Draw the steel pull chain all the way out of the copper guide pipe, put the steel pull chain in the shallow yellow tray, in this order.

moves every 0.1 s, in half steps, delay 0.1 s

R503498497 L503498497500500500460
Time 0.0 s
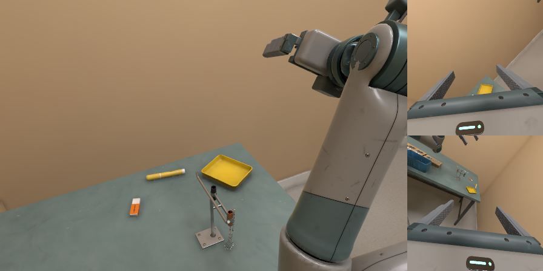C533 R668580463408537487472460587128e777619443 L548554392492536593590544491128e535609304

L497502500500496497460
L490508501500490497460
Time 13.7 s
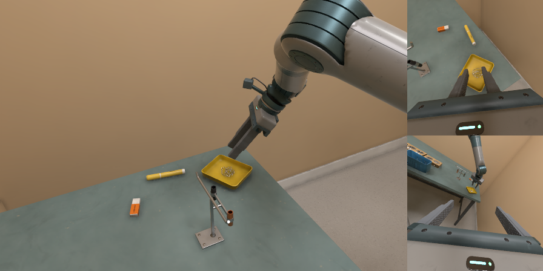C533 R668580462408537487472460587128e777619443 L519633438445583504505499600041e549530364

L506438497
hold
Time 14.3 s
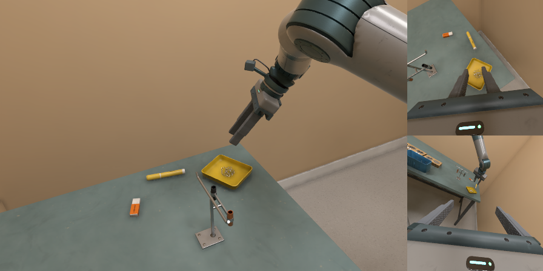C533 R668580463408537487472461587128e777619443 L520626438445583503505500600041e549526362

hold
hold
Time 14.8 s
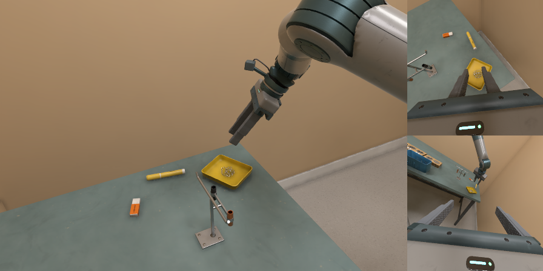C533 R668580463408537487472461587128e777619443 L520625438445583503505500600041e549526362

done
